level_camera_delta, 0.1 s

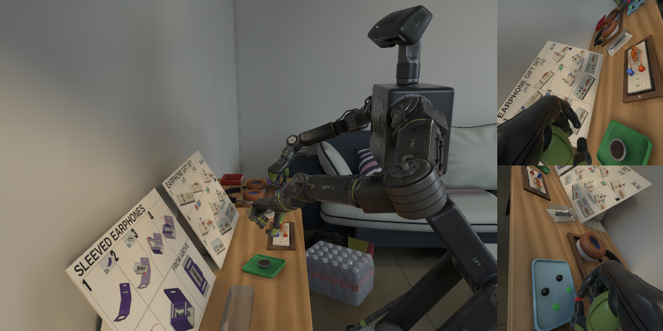R 122 541 1668, -6 100 -3, -74 -7 -67, 0, tips 18 35 106, 19 55 108, 7 43 68, -10 41 61, -22 40 55. L 25 457 1004, -34 94 5, 50 22 -84, 7, tips 18 -31 107, 18 -63 108, 6 -43 74, -10 -40 66, -21 -40 59. Base. Camera 567, -1 25 97, 100 3 0

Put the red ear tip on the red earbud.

R499497489501502502501t500503499i500497499m500500501r500500500l500500500 L500500500500500500499t500500500i500500500m500500500r500500500l500500500 B500500500
